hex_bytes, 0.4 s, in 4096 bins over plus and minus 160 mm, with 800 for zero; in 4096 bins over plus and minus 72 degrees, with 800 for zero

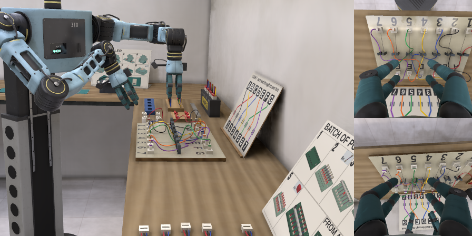R -166 325 1581, 49 87 7, -6 -5 100, 58, tips 19 -37 131, 19 37 131, -19 37 131, -19 -37 131. L -4 295 1623, 1 100 0, -8 0 100, 56, tips 19 36 131, 19 -36 131, -19 -36 131, -19 36 131. Base. Camera 509, 1 24 97, 100 -3 0

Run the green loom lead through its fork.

79A79361380080080076A80080080080080080080080080080080080089B87E62180080080076C800800800800800800800800800800800800800800800
